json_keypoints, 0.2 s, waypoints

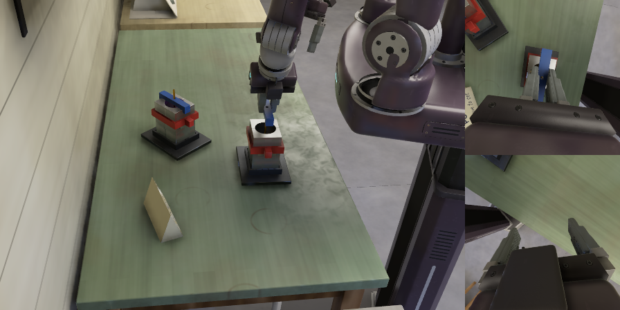R 264 -300 199, 18 34 -92, 88 -48 0, 93. L 294 21 179, 11 -36 -93, -96 -29 0, 18. Base. Camera 182 1009 767, 15 -79 -60, -98 -21 3
{"right": {"points": [241.7, -341.0, 309.8, 214.0, -273.6, 199.0, 313.3, -327.3, 199.0]}, "left": {"points": [280.8, 63.8, 290.0, 275.6, 15.3, 178.7, 311.5, 26.3, 178.6]}, "base": [0.0, 0.0, 0.000]}

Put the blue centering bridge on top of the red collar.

{"right": {"points": [241.5, -341.2, 309.8, 213.7, -273.8, 199.1, 313.1, -327.3, 199.1]}, "left": {"points": [281.0, 62.8, 282.7, 278.5, 16.0, 171.0, 309.6, 25.7, 171.0]}, "base": [0.0, 0.1, 0.000]}
